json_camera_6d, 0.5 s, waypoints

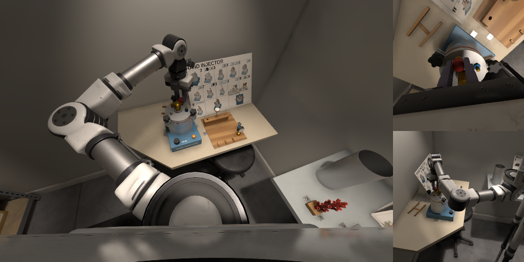R -73 -154 625, 0 57 82, 92 33 -23, 24. Base. Head -1 55. Camera 625, 0 -57 -82
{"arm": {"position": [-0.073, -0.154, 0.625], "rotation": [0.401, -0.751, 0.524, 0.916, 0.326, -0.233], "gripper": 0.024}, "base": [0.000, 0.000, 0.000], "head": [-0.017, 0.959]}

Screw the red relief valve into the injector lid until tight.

{"arm": {"position": [-0.073, -0.154, 0.625], "rotation": [0.400, -0.754, 0.521, 0.916, 0.324, -0.236], "gripper": 0.039}, "base": [0.000, 0.000, 0.000], "head": [-0.018, 0.959]}
